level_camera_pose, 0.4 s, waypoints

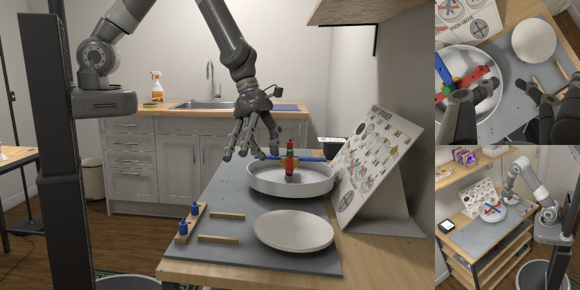R 133 244 866, 27 91 -31, -73 -2 -69, 32, tips 0 -29 175, 30 125 157, 0 27 178, -30 124 157. Base. Camera 416, 0 25 97, 100 2 0
R533561466527591469427498431032t500500500i500500500m500500500r500500500 B500500500

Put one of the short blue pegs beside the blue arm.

R500573453527591470427499432033t500499500
